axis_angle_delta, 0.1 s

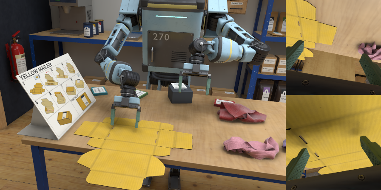R 613 -139 33, 50 1 -87, -1 100 1, 100. L 492 149 174, 49 0 -87, 0 100 0, 110. Base. Camera 1558 99 571, -91 -15 -38, -18 98 3

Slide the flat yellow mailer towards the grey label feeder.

right position: -0.1 0.0 -2.0
left position: 0.0 0.0 0.0
base: 0.0 0.0 0.0
